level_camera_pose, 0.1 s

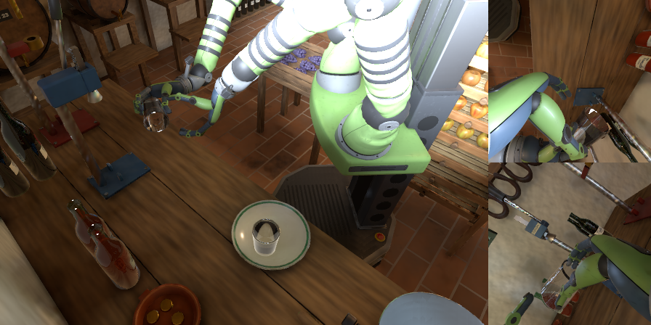R -271 589 754, -3 -4 -100, -100 -1 3, 65, tips 14 -2 145, 23 77 144, 6 78 144. L -201 594 733, -98 17 2, -17 -98 11, 102, tips 16 17 143, 23 -100 144, 6 -100 144. Camera 810, -1 74 68, 100 1 0
R432647439497496400400499503065t500500500i500500500m500500500 L450649433402517502483402511102t500500500i500500500m500500500

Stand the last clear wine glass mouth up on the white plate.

R432647439497496400400499503050t501513502i499489498m500494499 L441648436402518502483402510094t499495501i500505500m500505500
